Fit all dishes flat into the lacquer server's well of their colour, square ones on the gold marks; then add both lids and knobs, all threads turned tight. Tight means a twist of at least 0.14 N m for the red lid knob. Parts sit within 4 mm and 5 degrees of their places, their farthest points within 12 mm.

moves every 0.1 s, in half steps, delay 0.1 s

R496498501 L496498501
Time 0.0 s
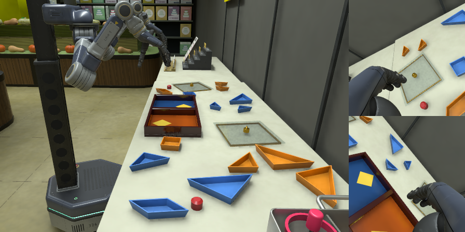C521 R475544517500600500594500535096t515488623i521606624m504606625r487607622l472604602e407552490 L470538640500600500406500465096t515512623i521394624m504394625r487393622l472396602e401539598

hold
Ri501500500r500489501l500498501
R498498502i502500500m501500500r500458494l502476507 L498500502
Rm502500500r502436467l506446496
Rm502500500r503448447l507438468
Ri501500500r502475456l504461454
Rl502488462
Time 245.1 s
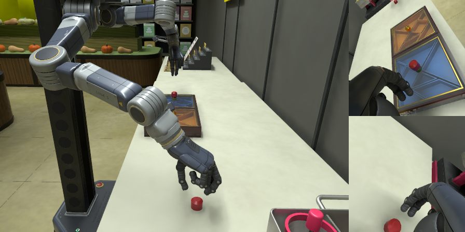C521 R512596378500600500599501483039t515520624i524574625m506574625r490540566l478539560e418530415 L495569601498600505472495596039t515480624i524427625m506426625r490460566l479461559e486493554

L493478596504444499500e524484569
L493478594504446501500e517484566
L494480584502452502500e512484559
L494482570502458502500
L495486553502468502500
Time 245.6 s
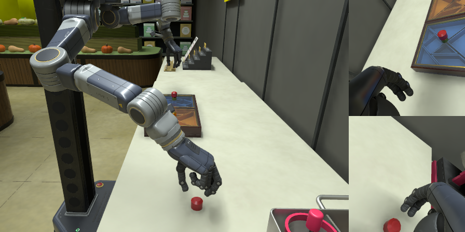C521 R512596378500600500599500484039t515520624i524574625m506574625r490540566l478539560e418531415 L494563626495600505429493570039t515480624i524427625m506426625r490460566l478461559e492489574

L497492537502478500500
L497496519
L497498506500498500500
hold
hold
hold
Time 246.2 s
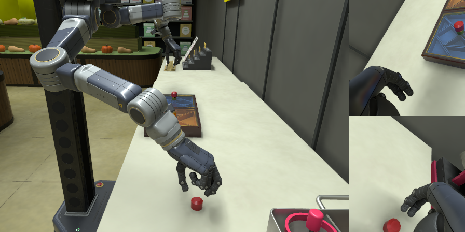C521 R512596378500600500599500483039t515520624i524574625m506574625r490540566l478539560e418531415 L493561632493600505420492559039t515480624i524427625m506426625r490460566l478461559e493489579

hold
R498496502 L498500502
hold
R500496502
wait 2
R498512502
R498526502
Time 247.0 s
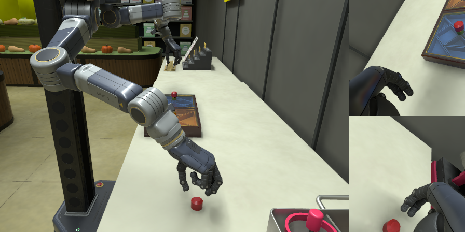C521 R512596378500600500599500483039t515520624i524574625m506574625r490540566l478539560e418531415 L493561633493600505420491559039t515480624i524427625m506426625r490460566l478461559e493489579

R498532502
R498530500
R498526502
R498520502
R498512502
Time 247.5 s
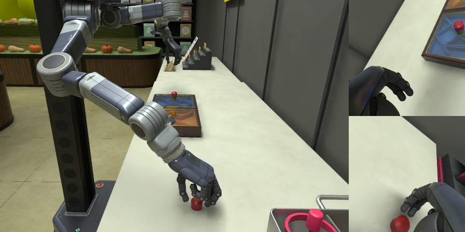C521 R512605378500600500599500483039t515520624i524574625m506574625r490540566l478539560e421535418 L493561632493600505420491559039t515480624i524427625m506426625r490460566l478461559e493489579

R498506502
hold
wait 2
Rt500505500i500495500m500495500
hold
Ri500495500m500495500
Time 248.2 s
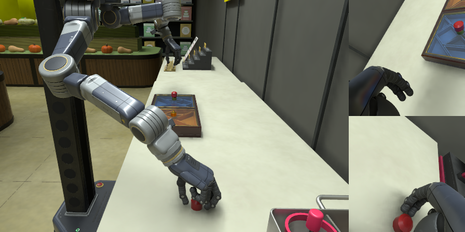C521 R512606378500600500599500484037t515521624i524573625m506573625r490540566l478539560e421536418 L493561633493600505420491559039t515480624i524427625m506426625r490460566l478461559e493489579

Rt500504500i500495500m500495500
Rt500503500i500495500m500495500
Rt500503500i500495500m500495500
Rt500501500i500499500m500499500
Rt501507499i499497499m500497499r500500499l501500499
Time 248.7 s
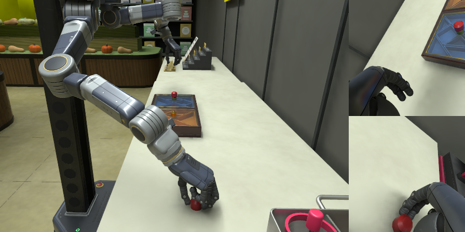C521 R512606378500600500599500484026t515525625i524565626m507566626r490540566l478539560e421536418 L493561633493600505420492559039t515480624i524427625m506426625r490460566l478461559e493489579

Rt501514496i499495498m500495497r500500497l501500497
Rt502518495i499492498m499492497
Ri499492498r500500497
Ri499491498m499491497r500500497l501500498
Rt501516496l501501498
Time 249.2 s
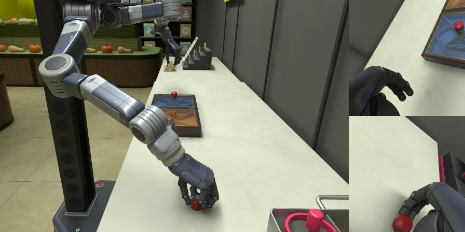C521 R512606378500600500599500484023t515527624i524565625m506565625r490540562l479539557e421536418 L493561632493600505420491559039t515480624i524427625m506426625r490460566l478461559e493489579

Rr500500497l501501498
Rm500492497r500500497l500500498
hold
Rt501517495r500501497l500500498
hold
R498486502
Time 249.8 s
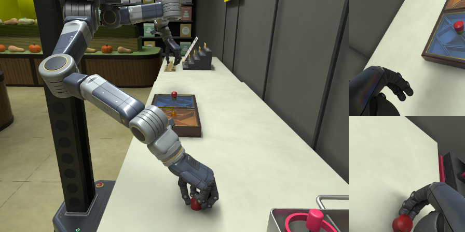C521 R512606378500600500599500484023t515527624i524565625m506565625r490541558l479540553e421536418 L493561633493600505420491559039t515480624i524427625m506426625r490460566l478461559e493489579

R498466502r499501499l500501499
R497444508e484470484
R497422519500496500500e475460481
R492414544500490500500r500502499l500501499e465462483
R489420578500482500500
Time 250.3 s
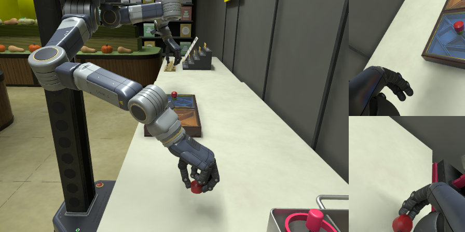C521 R512592381500600500599500486023t515527624i524565625m506565625r490542557l478541552e417530415 L493561632493600505420491559039t515480624i524427625m506426625r490460566l478461559e493489579

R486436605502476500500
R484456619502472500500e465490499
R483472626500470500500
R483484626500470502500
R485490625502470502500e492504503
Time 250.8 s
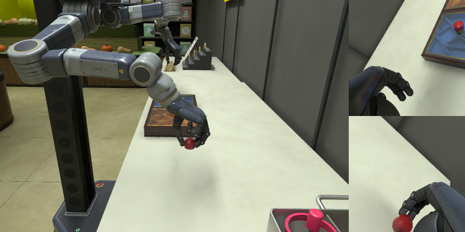C521 R509579411500600499599500510023t515527624i524565625m506565625r490543556l478542551e406526414 L493561633493600505420491559039t515480624i524427625m506426625r490460566l478461559e493489579

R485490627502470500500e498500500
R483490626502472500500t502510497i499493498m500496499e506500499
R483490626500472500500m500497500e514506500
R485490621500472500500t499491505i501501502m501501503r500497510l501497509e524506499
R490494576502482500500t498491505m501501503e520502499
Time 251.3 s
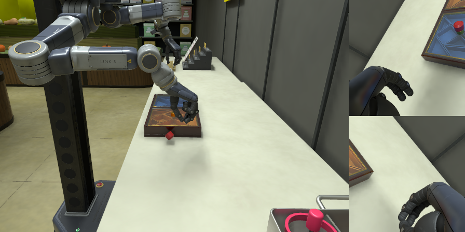C521 R505577446500600499593500537000t517544620i523556623m506555622r490543556l478542551e406527415 L493561633493600505420491559039t515480624i524427625m506426625r490460566l478461559e493489579

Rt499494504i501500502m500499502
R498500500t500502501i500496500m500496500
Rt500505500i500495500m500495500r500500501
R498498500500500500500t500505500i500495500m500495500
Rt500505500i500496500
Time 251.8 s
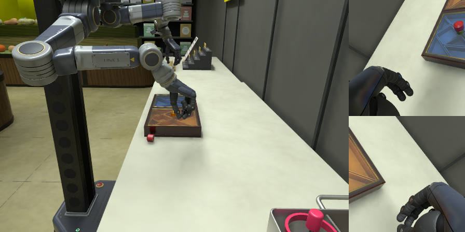C521 R504577452500600500591500542000t515539624i524554625m506553625r490540566l479539560e408527415 L493561633493600505420492559039t515480624i524427625m506426625r490460566l478461559e493488579

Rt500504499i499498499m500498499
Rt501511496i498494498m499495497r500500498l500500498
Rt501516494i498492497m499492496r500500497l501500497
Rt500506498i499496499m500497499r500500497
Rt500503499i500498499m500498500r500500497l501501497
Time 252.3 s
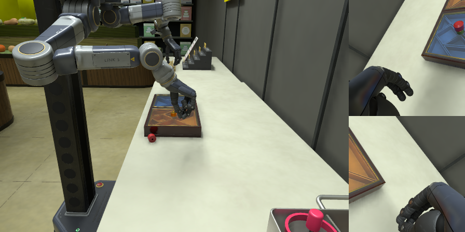C521 R504576452500600500591500542000t515543624i524550625m506550624r490540564l479539558e408527414 L493561633493600505420492559039t515480624i524427625m506426625r490460566l478461559e493488579

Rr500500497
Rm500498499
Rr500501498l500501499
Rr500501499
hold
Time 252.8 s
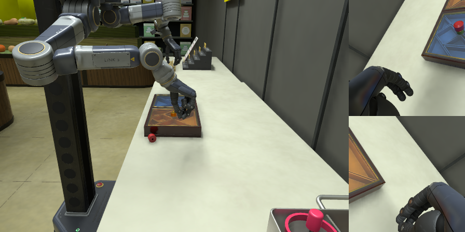C521 R504576452500600500591500542000t515542624i524551625m506550625r490541560l479540555e408527414 L493561633493600505420492559039t515480624i524427625m506426625r490460566l478461559e493488579

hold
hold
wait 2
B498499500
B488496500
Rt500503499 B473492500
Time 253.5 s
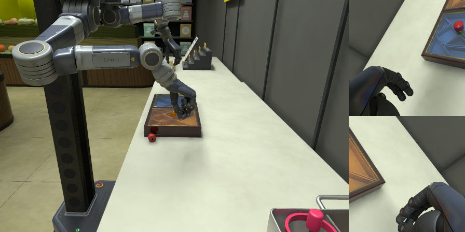C521 R504577452500600500591500542000t515542624i524551625m506550625r490541560l479541555e407527414 L493561632493600505420491559039t515480624i524427625m506426625r490460566l478461559e493488579

B462489500
B460488500
B467490500
Rm500499500 B482494500
hold
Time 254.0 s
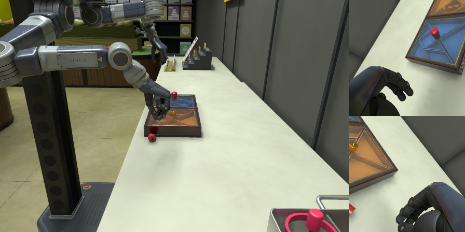C521 R482576446501600500591499542000t515542624i524551625m506550625r490541560l479541555e389527409 L471560627494600505420492559039t515480624i524427625m506426625r490460566l478461559e475488574

hold
Rm499498499
Rt500504499m500498499
hold
hold
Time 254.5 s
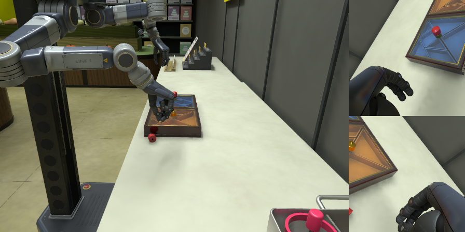C521 R486577447500600500591500542000t515542624i524551625m506550625r490541560l479541555e389527409 L475561627493600505420491559039t515480624i524427625m506426625r490460566l478461559e474489574

hold
hold
hold
R500500502
R508500497t500501499i499501500m500501499r500500501l500500501
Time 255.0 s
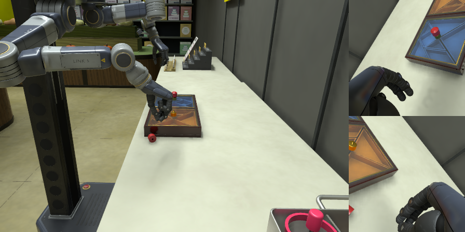C521 R485577447500600500591500542000t515542624i524551625m507550625r490541560l479541555e389527409 L474561627493600505420491559039t515480624i524427625m506426625r490460566l478461559e474488574

R519504491498502498500t500491500i502510501m500511500r500500502l501499502
R527510492498504498500t500481501i501522502m500514500r500499505l501498503
R530514500498504498500t500479500i499517500m500521500r500499505l500499504
R520518515496504499500i499513499m500515500r500499503l500499502
R500520532496506499500i499505499r500500502l500500502
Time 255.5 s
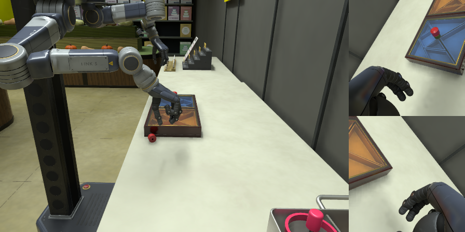C521 R492579446501600498592500540029t515524625i524569626m507568625r490540565l479539558e394528409 L474561627493600505420491559039t515480624i524427625m506426625r490460566l478461559e474488574

R473524554495506497500t500498500l500500501
R449528570494506497500
R436534580
R436540578498504498500e468544531
R455540553e475534526
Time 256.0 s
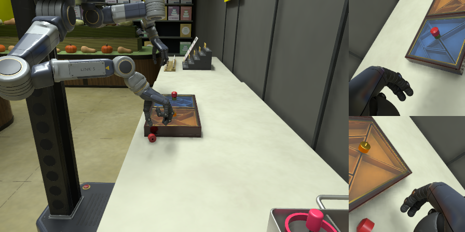C521 R481588463502600494594500535038t515520624i524573626m507574625r490540566l479539560e390537414 L474561627493600505420492559039t515480624i524427625m506426625r490460566l478461559e474488574

R476534528498500500500
R489522510
hold
hold
R498498500
